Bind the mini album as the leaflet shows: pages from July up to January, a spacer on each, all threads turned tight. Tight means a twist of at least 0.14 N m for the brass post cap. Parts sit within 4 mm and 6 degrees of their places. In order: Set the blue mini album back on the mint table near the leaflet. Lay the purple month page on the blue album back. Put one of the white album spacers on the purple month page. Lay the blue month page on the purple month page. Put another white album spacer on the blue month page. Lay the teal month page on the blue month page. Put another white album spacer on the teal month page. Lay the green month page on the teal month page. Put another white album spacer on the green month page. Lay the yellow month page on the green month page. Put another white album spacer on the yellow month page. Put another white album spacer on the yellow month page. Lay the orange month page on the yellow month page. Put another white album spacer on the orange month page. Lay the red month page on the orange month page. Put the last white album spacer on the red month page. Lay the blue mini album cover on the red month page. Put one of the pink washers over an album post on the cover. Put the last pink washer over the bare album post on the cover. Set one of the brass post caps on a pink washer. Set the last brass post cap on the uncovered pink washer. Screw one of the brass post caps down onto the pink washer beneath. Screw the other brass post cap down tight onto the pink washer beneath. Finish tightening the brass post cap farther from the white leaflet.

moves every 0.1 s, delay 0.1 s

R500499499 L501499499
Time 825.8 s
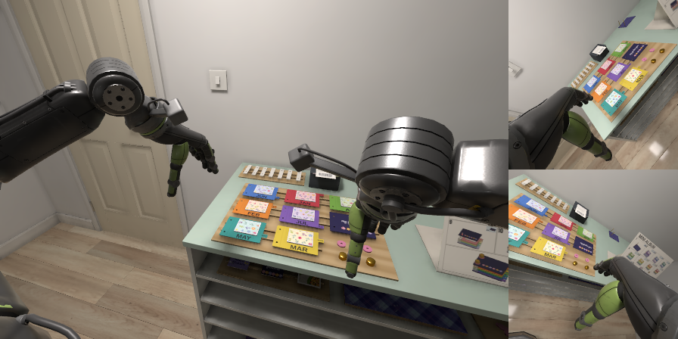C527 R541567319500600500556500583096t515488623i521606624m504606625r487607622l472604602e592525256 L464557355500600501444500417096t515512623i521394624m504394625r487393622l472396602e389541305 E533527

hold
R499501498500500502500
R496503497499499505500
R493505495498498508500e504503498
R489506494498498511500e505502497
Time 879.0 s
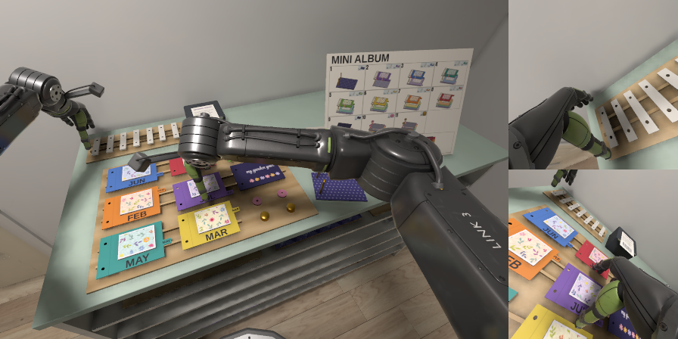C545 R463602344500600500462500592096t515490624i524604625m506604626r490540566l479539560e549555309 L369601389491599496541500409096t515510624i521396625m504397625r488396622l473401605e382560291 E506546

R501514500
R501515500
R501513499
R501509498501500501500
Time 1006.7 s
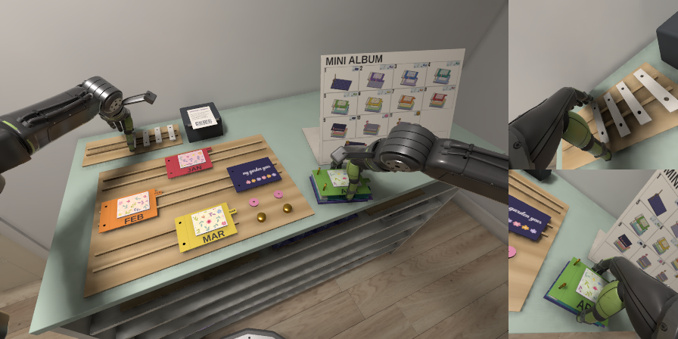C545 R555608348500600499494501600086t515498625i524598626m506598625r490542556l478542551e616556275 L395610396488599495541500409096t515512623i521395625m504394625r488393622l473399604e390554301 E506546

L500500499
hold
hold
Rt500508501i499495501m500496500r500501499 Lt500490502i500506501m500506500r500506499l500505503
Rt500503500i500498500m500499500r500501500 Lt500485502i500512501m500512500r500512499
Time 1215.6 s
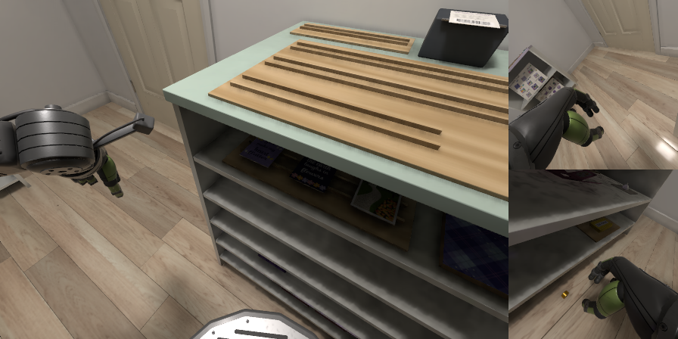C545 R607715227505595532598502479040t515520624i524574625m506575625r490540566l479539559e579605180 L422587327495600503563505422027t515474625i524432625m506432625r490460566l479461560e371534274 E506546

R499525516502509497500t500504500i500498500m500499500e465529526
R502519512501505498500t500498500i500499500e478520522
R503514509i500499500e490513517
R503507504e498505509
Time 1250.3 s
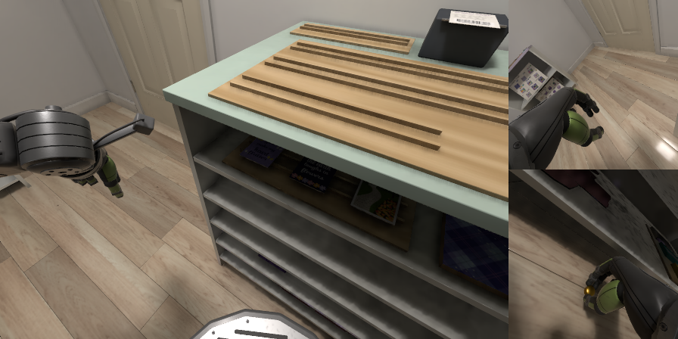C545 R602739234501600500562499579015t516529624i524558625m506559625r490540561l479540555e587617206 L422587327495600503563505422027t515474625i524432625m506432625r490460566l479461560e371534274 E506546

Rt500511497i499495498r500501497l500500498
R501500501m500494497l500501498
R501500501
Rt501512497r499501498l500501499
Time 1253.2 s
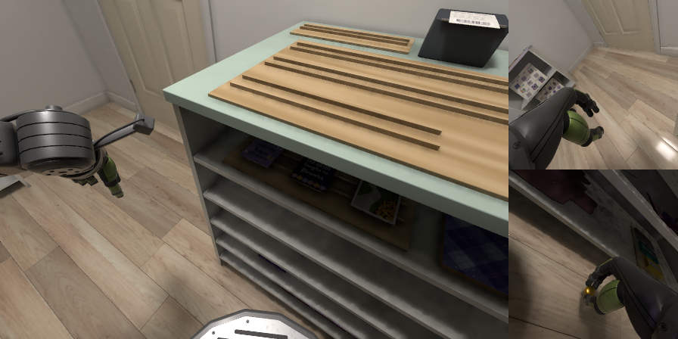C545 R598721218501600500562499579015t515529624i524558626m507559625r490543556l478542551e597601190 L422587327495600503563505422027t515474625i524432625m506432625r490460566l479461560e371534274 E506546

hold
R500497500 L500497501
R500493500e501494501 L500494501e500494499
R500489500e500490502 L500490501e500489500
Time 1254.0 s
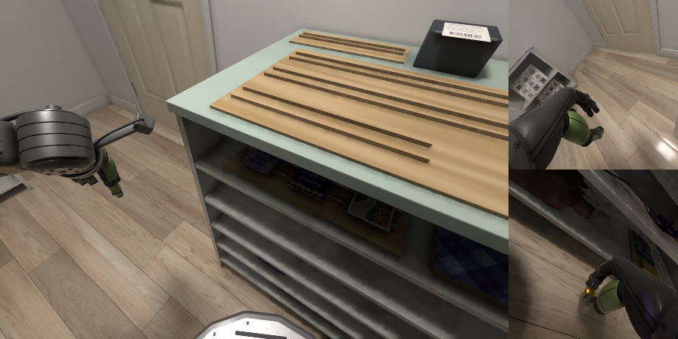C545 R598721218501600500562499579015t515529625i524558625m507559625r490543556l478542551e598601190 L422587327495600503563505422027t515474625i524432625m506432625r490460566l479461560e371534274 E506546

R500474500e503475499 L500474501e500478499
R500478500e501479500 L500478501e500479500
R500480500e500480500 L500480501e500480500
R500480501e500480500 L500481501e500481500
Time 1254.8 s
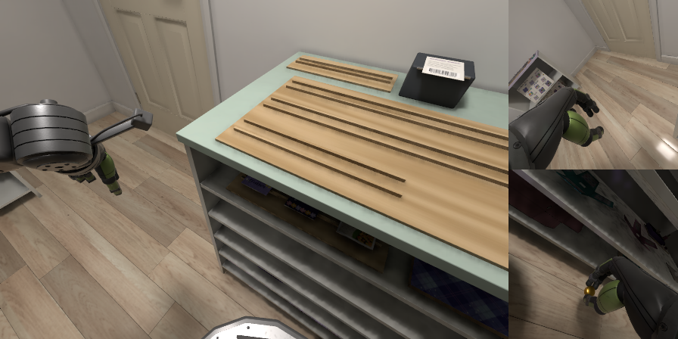C545 R598719218501600500562499579015t515529625i524558625m507559625r490543556l478542551e599599190 L422585327495600503563505422027t515474625i524432625m506432625r490460566l479461560e371534274 E506546

R500479500e499479500 L500480501e500479500
R499478500e500479500 L500478501e500479500
R500479500e500479500 L500479501e500479500
R500478500e500479499 L500479501e500479499
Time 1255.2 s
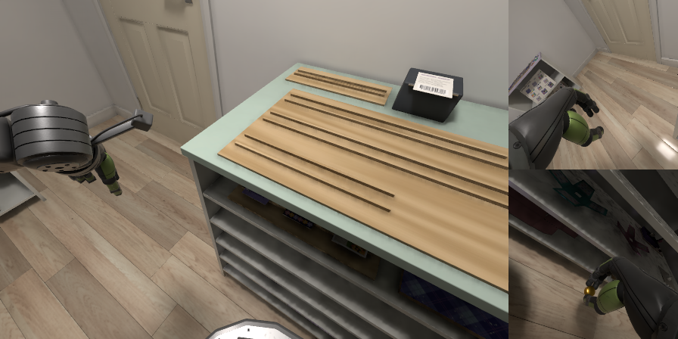C545 R598719218501600500562499579015t515529625i524558625m507559625r490543556l478542551e599599190 L422585327495600503563505422027t515474625i524432625m506432625r490460566l479461560e371534274 E506546

R500479501e500479500 L501479500e500480500
R500480501e499480500 L501480500e500480500
R500480501e500480500 L500480501e500480499
R500480500e500480500 L500481501e500481499
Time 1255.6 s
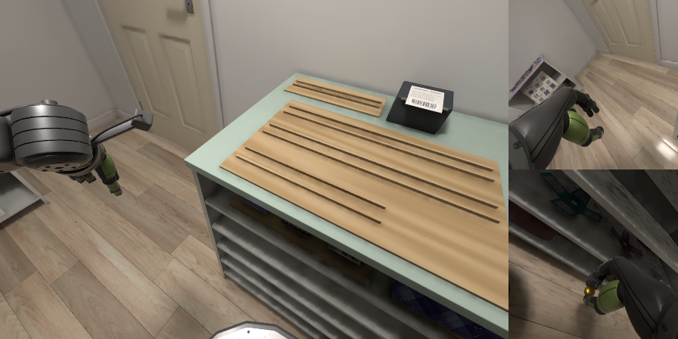C545 R598720218501600500562499579015t515529625i524558625m507559625r490543556l478542551e599599190 L422585327495600503563505422027t515474625i524432625m506432625r490460566l479461560e371534274 E506546

R500479500e500480500 L500480501e500481500
R500479500e500479500 L500479501e500480500
R500480500t502513496i499494498m499494498e500480500 L500480501e500480499
R500480500e500481500 L500481501e500481499
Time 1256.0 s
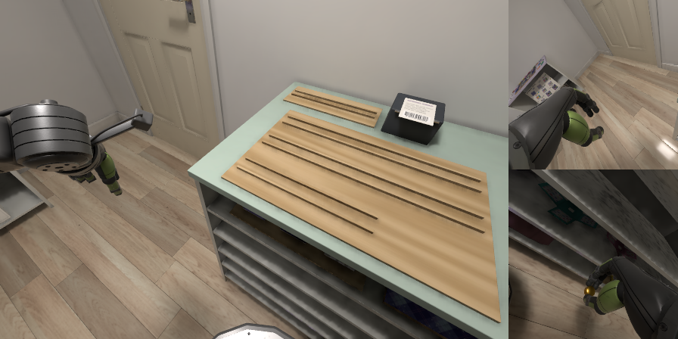C545 R598719218501600500562499579015t515529625i524558625m507559625r490543556l478542551e599599190 L422585327495600503563505422027t515474625i524432625m506432625r490460566l479461560e371534274 E506546

R500481500e499481500 L500482501e500481500
R500480500t501509498i499495499m500496499e500480500 L500480501e500480500
R500480501i499495498e500480500 L500480501e500480499
R500481501e500481500 L500482501e500482500
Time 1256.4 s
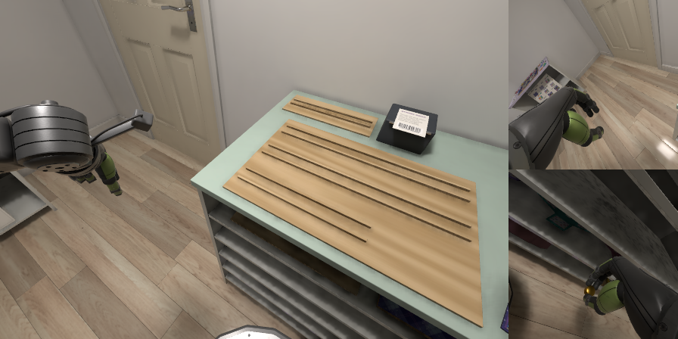C545 R598720218501600500562499579015t516529624i524558625m506559626r490543556l478542551e599599190 L422585327495600503563505422027t515474625i524432625m506432625r490460566l479461560e371534274 E506546

R500481501e499481500 L500481501e500482500
R500482500e498482501 L500482500e500481500
R500485500e496484502 L500485500e500481500
R500489501e497489501 L500490501e500487500
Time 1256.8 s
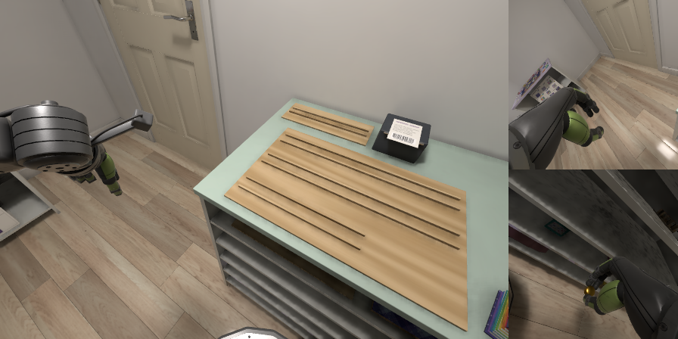C545 R598720218501600500562499579015t516529624i524558625m506559626r490543556l478542551e598600190 L422586327495600503563505422027t515474625i524432625m506432625r490460566l479461560e371534274 E506546

R500494501e499494500 L500494502e500493500
R500497500 L500498501
hold
hold
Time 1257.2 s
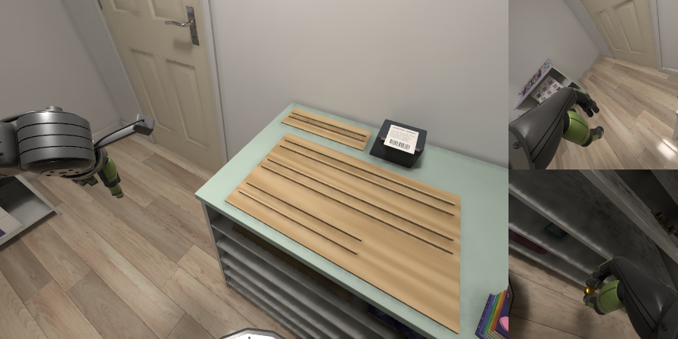C545 R598722218501600500562499579015t516529624i524558625m506559626r490543556l478542551e597601190 L422588327495600503563505422027t515474625i524432625m506432625r490460566l479461560e371534274 E506546

hold
B500500499
B500499493
B500497483
L501499501 B500496472
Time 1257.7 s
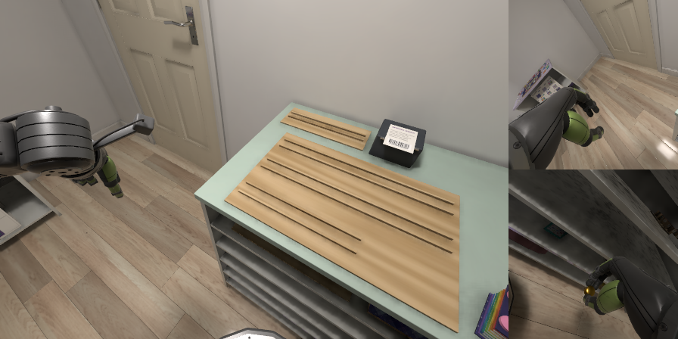C545 R598721218501600500562499579015t516529624i524558625m506559626r490543556l478542551e598601190 L422587327495600503563505422027t515474625i524432625m506432625r490460566l479461560e371534274 E506546

B499494463
B499493455
B499492446
B499491439
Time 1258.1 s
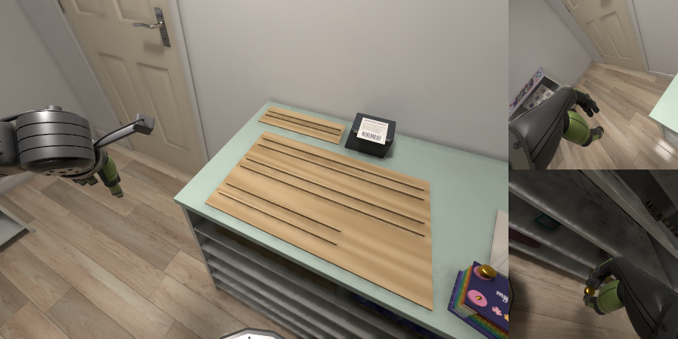C545 R598721218501600500562499579015t516529624i524558625m506559626r490543556l478542551e598601190 L422587327495600503563505422027t515474625i524432625m506432625r490460566l479461560e371534274 E506546

B498490434
Rt500509498i499496499m500496498 B498489429
B498488424
B498488422
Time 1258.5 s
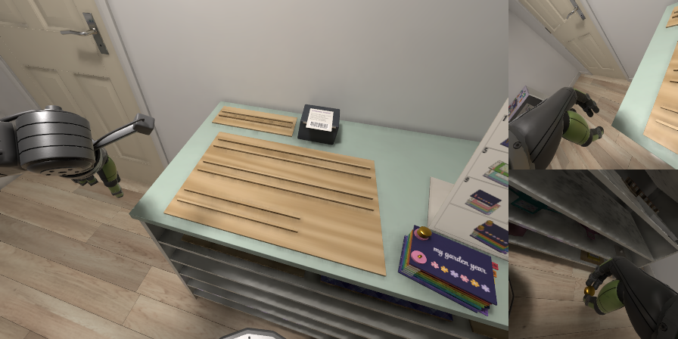C545 R598721218501600500562499579015t516529624i524558625m506559626r490543556l478542551e598601190 L422587327495600503563505422027t515474625i524432625m506432625r490460566l479461560e371534274 E506546

B498488421
B498488421
B498488421
B499489425
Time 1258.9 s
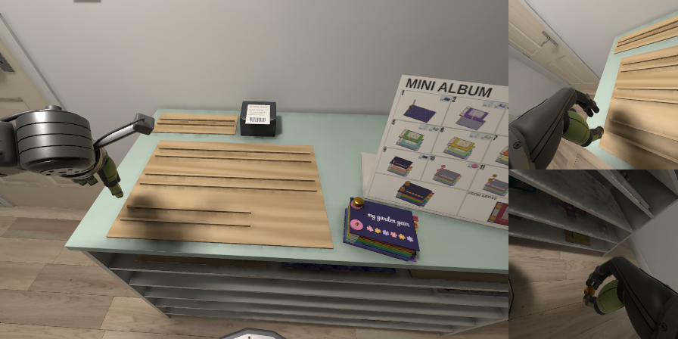C545 R598721218501600500562499579015t516529624i524559625m506559626r490543556l478542551e598601190 L422587327495600503563505422027t515474625i524432625m506432625r490460566l479461560e371534274 E506546

B499489429
B498490434
B498491440
B499492446
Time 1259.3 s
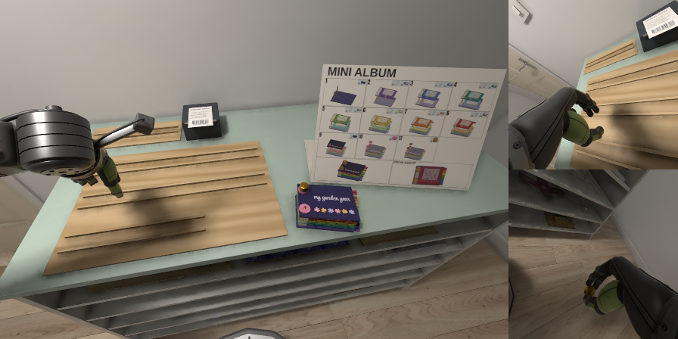C545 R598721217501600500562499579015t516529624i524559625m506559626r490543556l478542551e597601190 L422587327495600502563505422027t515474625i524432625m506432625r490460566l479461560e371534273 E506546

B499493454
B499494463
B500496473
B500497483
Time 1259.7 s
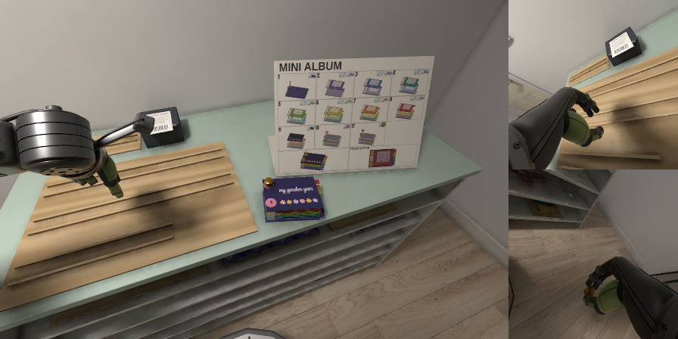C545 R598721218501600500562499579015t516529624i524559625m506559626r490543556l478542551e597601190 L422587327495600503563505422027t515474625i524432625m506432625r490460566l479461560e371534274 E506546

B500499493
hold
hold
hold
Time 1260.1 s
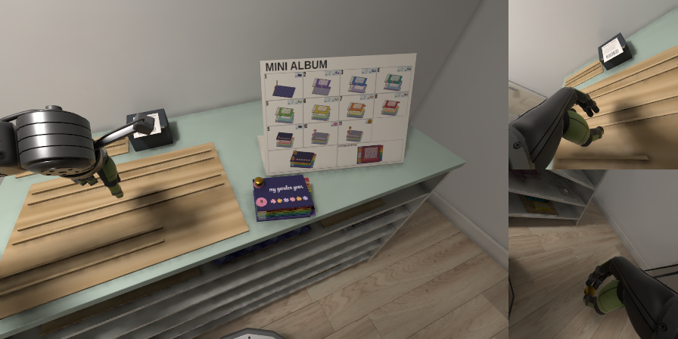C545 R598721218501600500562499579015t516529624i524559625m506559626r490543556l478542551e597601190 L422587327495600503563505422027t515474625i524432625m506432625r490460566l479461560e371534274 E506546

hold
R500495508500499500500 L503500502500502500500
R499491516500498500500 L505501503500504500500
R499486524500497500500 L507501505500506500500
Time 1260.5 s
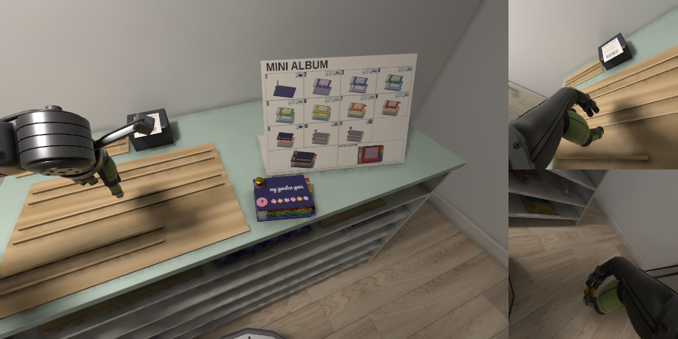C545 R598720219501600500561499579015t515529624i524559625m506559626r490543556l478542551e598600190 L423587327495600503562505421027t515474625i524432625m506432625r490460566l479461560e371534274 E506546

R499482531500495500500 L508501506500508500500
R499477539500494500500 L510502507500510500500
R498475544500494500500 L513502507500512500500
R498474546500494500500e522487519 L514503508500513500500
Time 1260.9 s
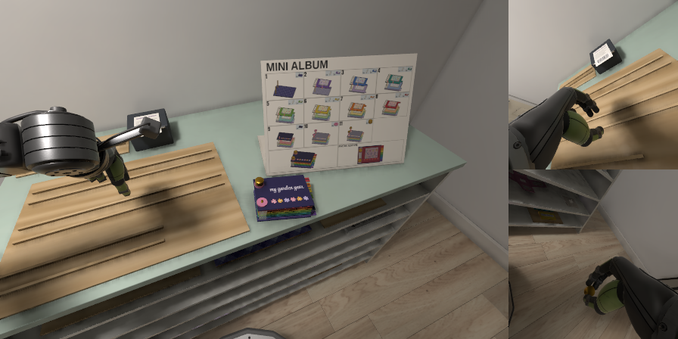C545 R597713232501600500556499583015t515529624i524559625m506559626r490543556l478542551e605596193 L426588329495600503552505415027t515474625i524432625m506432625r490460566l479461560e372534275 E506546

R499473548500493500500 L515503509499514499500
R499473548500493500500 L515503509499515499500
R498473548500493501500 L515503509500515500500
R498472548500493501500 L516503508501514500500
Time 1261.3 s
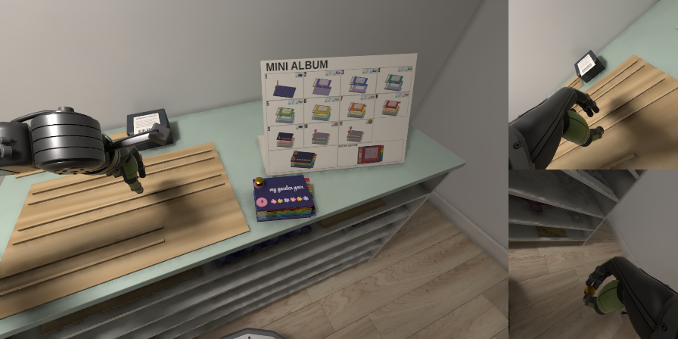C545 R596702252501600500547499588015t515529624i524559625m506559626r490543556l478542551e613590201 L433589333497600503533504406027t515474625i524432625m506432625r490460566l479461560e372534276 E506546

R498472547500493500500 L516503507500514499500
R498471546500493500500t499509498i498495498 L516503506500515499500e503498503
R498469545500493500500 L516504505500515499500
R498467542500493500500 L516504504500514499500
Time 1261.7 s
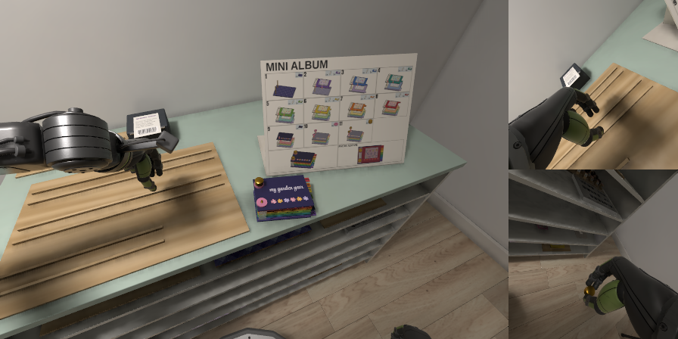C545 R595689273500600500538500593015t515529624i524558625m506559626r490543556l478542551e620585211 L440591335497600504511504401027t515474625i524432625m506432625r490460566l479461560e374534278 E506546

R498464540500493500500 L516505503500514500500
R498461537500493500500 L516505501500514500500
R498458535501493500500 L517505499500515499500
R498457532500494500500 L516506497500515499500
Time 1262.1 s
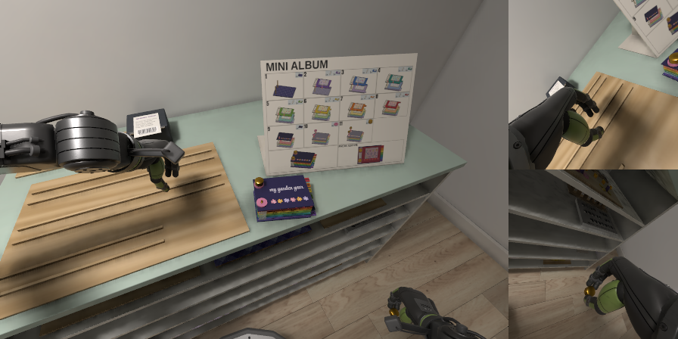C545 R594674291501600500527500596015t514529625i523558625m506559626r490543556l478542551e625578220 L447593337498600504489504401027t515474625i524432625m506432625r490460566l479461560e375534281 E506546

R499454530500494500500 L515506496500514499500
R499452526500493501500 L515506495500514499500
R498451522500493501500 L515506494500514499500e502498503
R499449520500493500500 L514506493500514500500
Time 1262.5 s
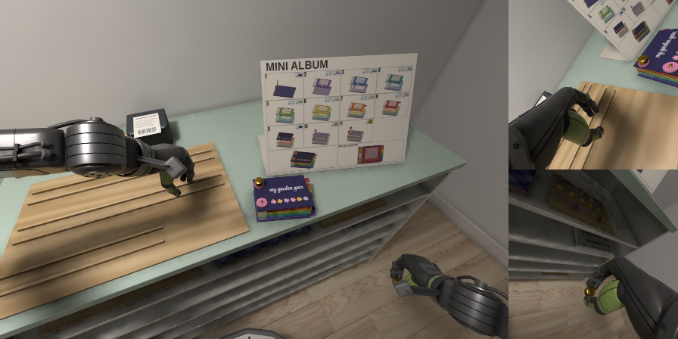C545 R594654303500600500518500598015t514529625i523558625m506559626r490543556l478542551e629567226 L454596335500600504468504405027t515474625i524432625m506432625r490460566l479461560e376535282 E506546

R499449518500493500500 L513505492500515500500
R499449518500493500500t502510498i500496499m500495498 L513506491500515499500
R498449518500493500500 L513506491500514499500
R499448518500493500500 L512506491499513500500
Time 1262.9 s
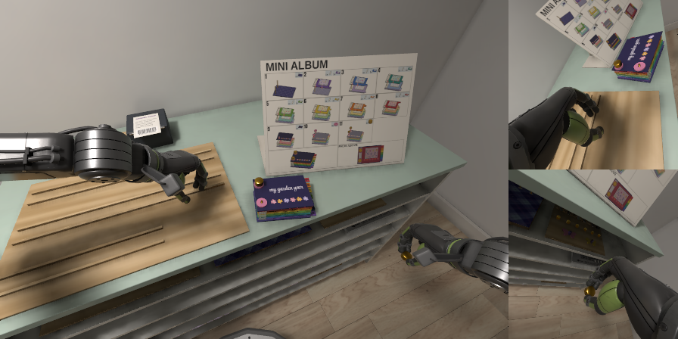C545 R593632312501600500507500600015t514529625i523558625m506559626r490543556l478542551e630556228 L461599332501600504447504415027t515474625i524432625m506432625r490460566l479461560e376535284 E506546

R498449517500493501500 L511505492500512500500
R495450517500494501500t501511497i499494498m500494498 L510505494500511499500
R490450517500494500500t501512496m500494497 L508504494500509499500
R480453514500493500500t501513496i498493498m500493497 L506502496500506500500
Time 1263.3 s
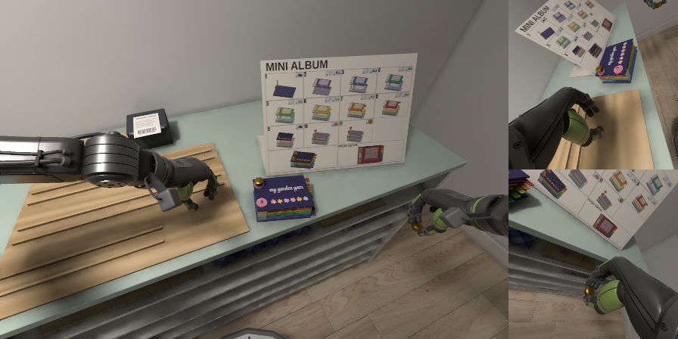C545 R592609320500600501497499600015t515529625i524558625m506559626r490543556l478542551e630555229 L466602328501600503432503426027t515474625i524432625m506432625r490460566l479461560e378535286 E506546

R470458510500493500500 L504501497500505500500
R460468506500493500500 L502501499
R452477502500493499500 L500500499
R448486498500493499500
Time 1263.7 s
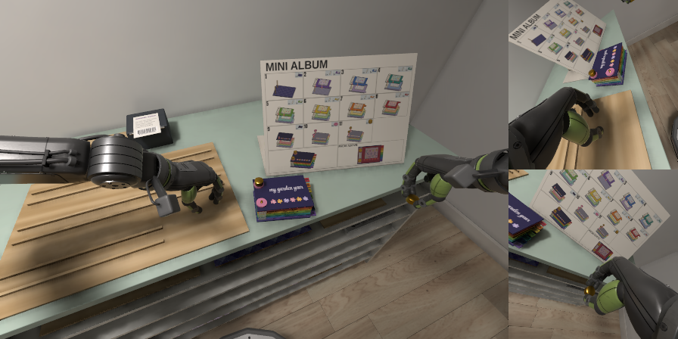C545 R580592324500600501487499599015t515529624i523558626m507559626r490543556l478542551e627570244 L468603327502600503427503432027t515474625i524432625m506432625r490460566l479461560e379535287 E506546

R447492495500493500500
R447496493500494500500
R447497493500494500500
R446497493500493500500
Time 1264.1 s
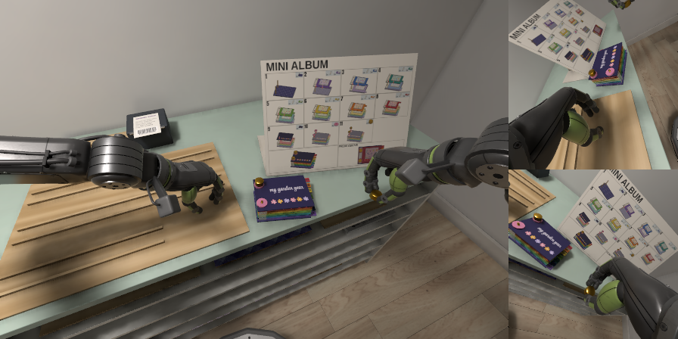C545 R557588323500600501477499597015t515529624i523558626m507559626r490543556l478542551e618578264 L468603327502600503427503432027t515474625i524432625m506432625r490460566l479461560e379535287 E506546

R446497493499493501500e467502543
R446497493500493501500e469492540
R447497495500493500500e471484538
R448501500500493500500e469485534
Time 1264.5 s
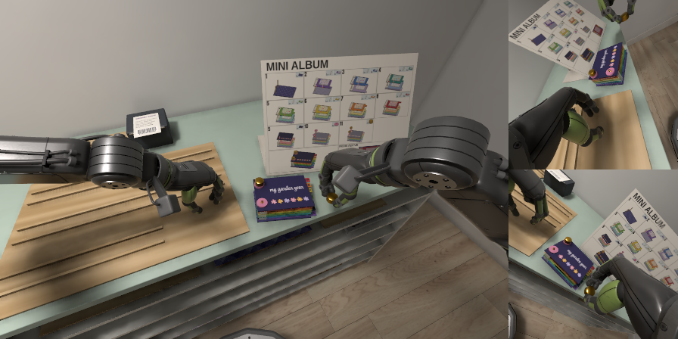C545 R533587320500600500467500594015t515529624i523558626m507559626r490543556l478542551e605579282 L468603327502600503427503432027t515474625i524432625m506432625r490460566l479461560e379535287 E506546

R452505505500494501500e465494528
R459509510500495501500 Le501497500
R469510513
R478508511501499501500
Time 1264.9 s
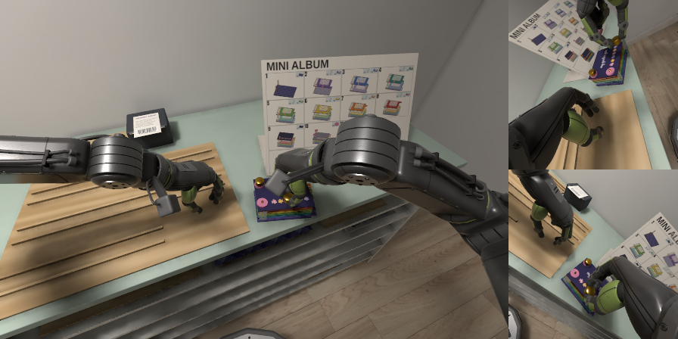C545 R512589323500600500458501591015t515529624i523558626m507559626r490543556l478542551e591575295 L468603327502600503427503432027t515474625i524432625m506432625r490460566l479461560e379534287 E506546

R485506507501499501500
R493503504
hold
hold
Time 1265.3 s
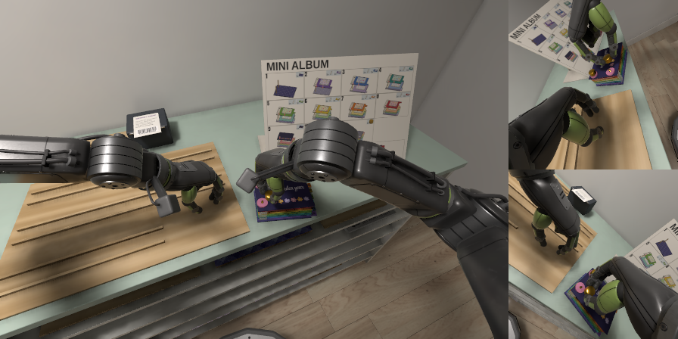C545 R505593327500600500457500590015t515529624i523558626m507559626r490543556l478542551e584577298 L468603327502600503427503432027t515474625i524432625m506432625r490460566l479461560e379534287 E506546

hold
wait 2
R502498498 L502499498
L502498497
hold
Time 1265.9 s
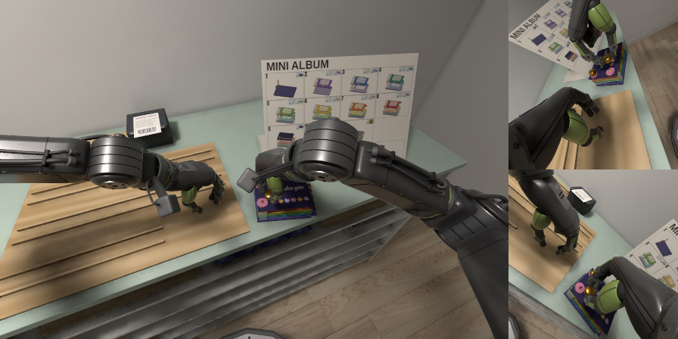C545 R505592327500600500457500590015t515529624i523558626m507559626r490543556l478542551e585577298 L468603326502600503427503432027t515474625i524432625m506432625r490460566l479461560e379534287 E506546

hold
hold
R497501499
R493503500
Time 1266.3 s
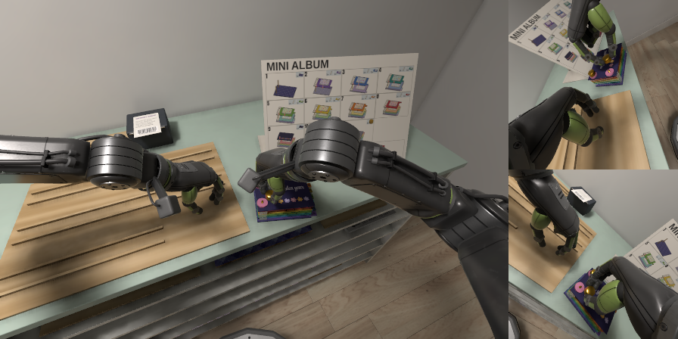C545 R505592327500600500457500590015t515529624i523558626m507559626r490543556l478542551e585577298 L469603326502600503427503432027t515474625i524432625m506432625r490460566l479461560e379534287 E506546

R491504501
R492505500
R495506499
R498505499
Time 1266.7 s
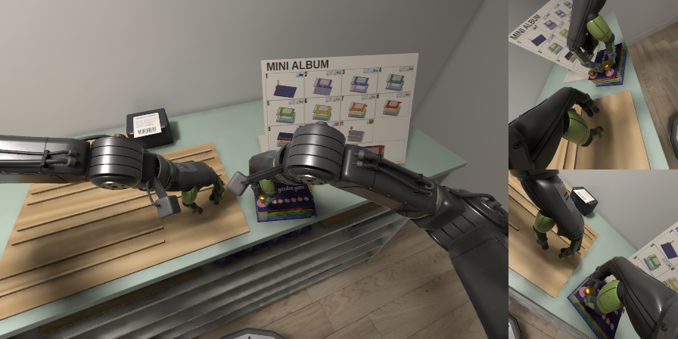C545 R501595327500600500457500590015t515529624i523558626m507559626r490543556l478542551e582578299 L469603326502600503427503432027t515474625i524432625m506432625r490460566l479461560e379534287 E506546

L501499499
R501500499
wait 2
R501500499
R501501499
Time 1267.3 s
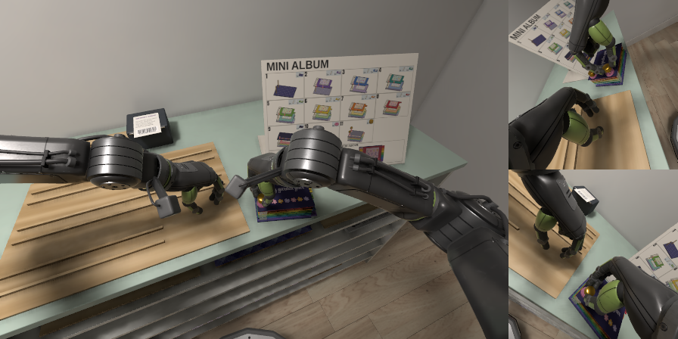C545 R501596327500600500457500590015t515529624i523558626m507559626r490543556l478542551e581579298 L469603326502600503427503432027t515474625i524432625m506432625r490460566l479461560e379534287 E506546

R501502499
R501502499
R501502499
R500502499
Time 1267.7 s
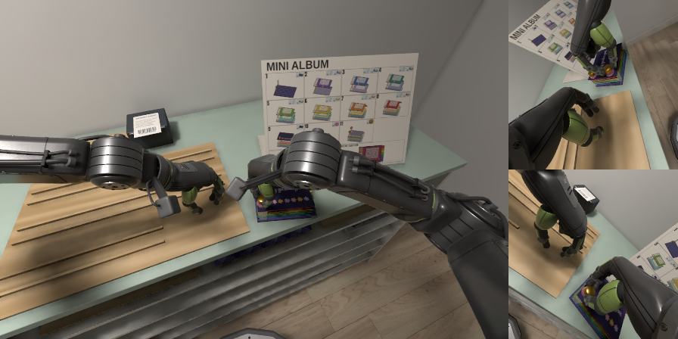C545 R501597327500600500457500590015t515529624i523558626m507559626r490543556l478542551e582580298 L469603326502600503427503432027t515474625i524432625m506432625r490460566l479461560e379534287 E506546

R500502499
hold
hold
R501500500500505500500
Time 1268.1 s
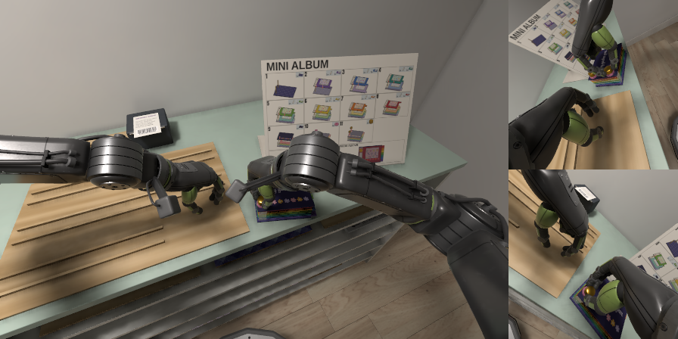C545 R501598327500600500457499590015t515529624i523558625m506559625r490543556l478542551e582580298 L469603326502600503427503432027t515474625i524432625m506432625r490460566l479461560e379534287 E506546

R501500500500510500500
R501500500500514500500
R501500500500518500500
R501500500500520499500i500495498e488489509
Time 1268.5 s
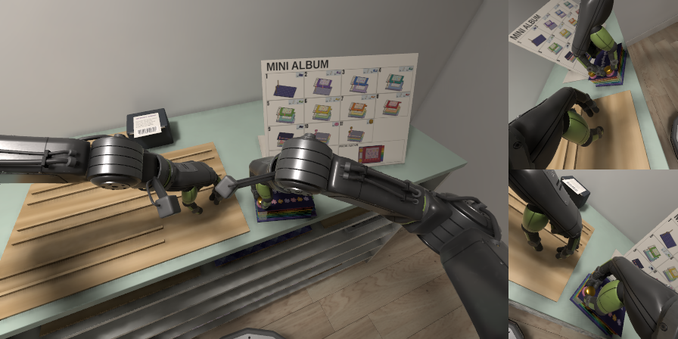C545 R501598328500600500472500596015t515529624i523557625m507559625r490543556l478542551e579581299 L469603326502600503427503432027t515474625i524432625m506432625r490460566l479461560e379534287 E506546

R501500500500520499500e491477512
R501500499500519500500e492476511
R501499500500519500500e491477510
R502500500500520500500e489475510
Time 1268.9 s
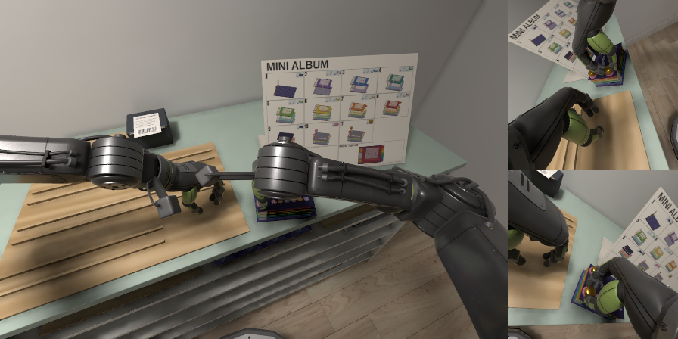C545 R501598328500600500501500600015t514529624i524557625m507559625r490543556l478542551e574574303 L469603326502600503427503432027t515474625i524432625m506432625r490460566l479461560e379534287 E506546

R502500500500520500500e488476509
R502499499500519500500e487479507
R502500500500519500500e487480506
R502500500500516500500e489481505
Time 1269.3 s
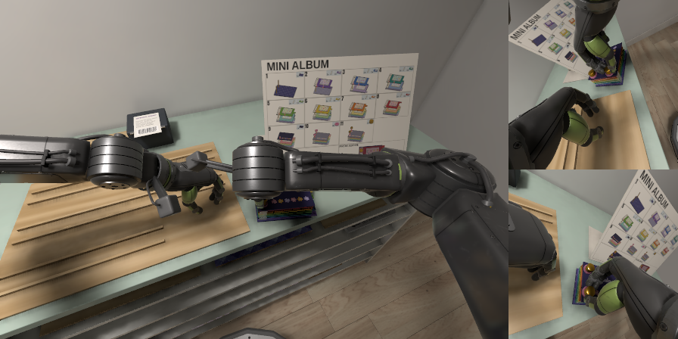C545 R501598328500600500531500595015t514528624i524557625m507559625r490543556l478542551e570563307 L469603326502600503427503432027t515474625i524432625m506432625r490460566l479461560e380534287 E506546

R502499499500511500500e491485503
R501500499500506500500
R501500500
hold
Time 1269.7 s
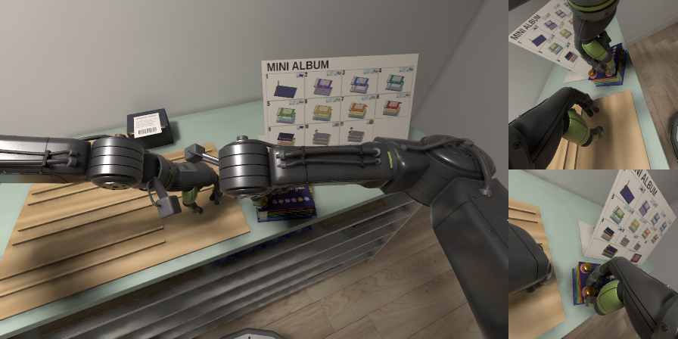C545 R502599328500600500544500590015t514528624i524557625m507559625r490543556l478542551e566557308 L469603326502600503427503432027t515474625i524432625m506432625r490460566l479461560e380534287 E506546

hold
Rt502510498i499497499m499495498
Rt501503499i500499499m500498499
Rt500499500i500501500m500501500
Rt500497500i500503500m500503500
Rt500496500i500505500m500506500
Rt500492500i500513501m500512500r500498504l500498504
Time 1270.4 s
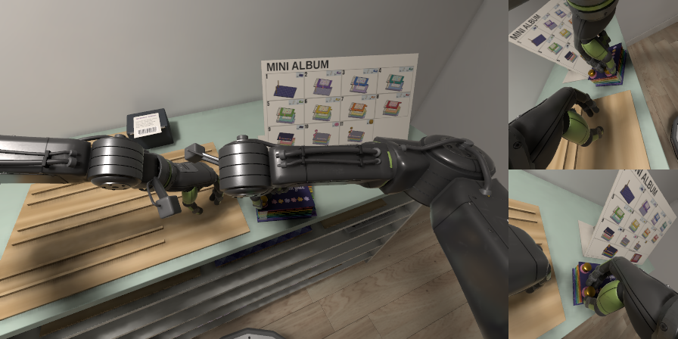C545 R502599328500600500544500590019t514526624i524559625m506561625r490543556l478542551e566558308 L469603326502600503427503432027t515474625i524432625m506432625r490460566l479461560e380534287 E506546

Rt501495500i500511501m500509500r500499504l500499503
Rt501500500r500498507l501498506
Rr500500504
Rr500500504l500500503
